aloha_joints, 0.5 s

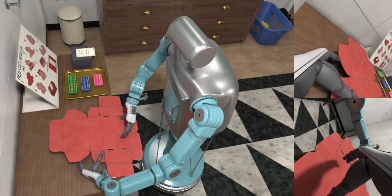R joints 30 16 -53 126 21 -75 -28, 391 31 39, 47 1 -88, 7 100 5, 96, tips 15 -12 123, 21 105 124, 4 106 125. L joints 34 15 6 68 79 -75 23, 573 174 44, -14 -98 -14, -92 8 37, 96, tips 15 12 123, 21 -106 124, 4 -106 126. Torso joints 260. Base. Camera 534 763 1234, -20 -59 -78, -97 22 8
[0.590, 0.256, 0.099, 1.186, 1.386, -1.310, 0.404, 1.00, 0.015, 0.012, 0.123, 0.021, -0.106, 0.124, 0.004, -0.106, 0.126, 0.518, 0.283, -0.932, 2.203, 0.368, -1.311, -0.497, 1.00, 0.015, -0.012, 0.123, 0.021, 0.105, 0.124, 0.004, 0.106, 0.125, 0.260, 0.000, 0.000, 0.000]

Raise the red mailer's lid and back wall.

[0.590, 0.256, 0.099, 1.186, 1.386, -1.310, 0.404, 1.00, 0.015, 0.012, 0.123, 0.021, -0.106, 0.124, 0.004, -0.106, 0.126, 0.517, 0.317, -1.034, 2.097, 0.141, -0.960, -0.659, 1.00, 0.015, -0.012, 0.123, 0.021, 0.106, 0.124, 0.004, 0.106, 0.126, 0.260, 0.000, 0.000, 0.000]
